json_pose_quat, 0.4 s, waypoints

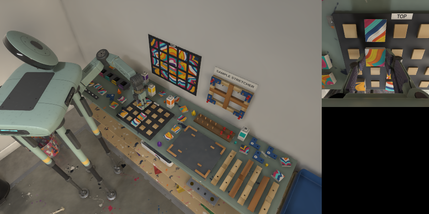R 268 -475 51, 0 0 -100, -59 -81 0, 49. Base. Camera -666 -728 1162, 63 7 -77, 7 -100 -4
{"arm": {"position": [0.268, -0.475, 0.051], "rotation": [0.002, -0.950, 0.311, -0.001], "gripper": 0.049}, "base": [0.000, 0.000, 0.000]}

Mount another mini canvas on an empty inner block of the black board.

{"arm": {"position": [0.269, -0.475, 0.036], "gripper": 0.041}}
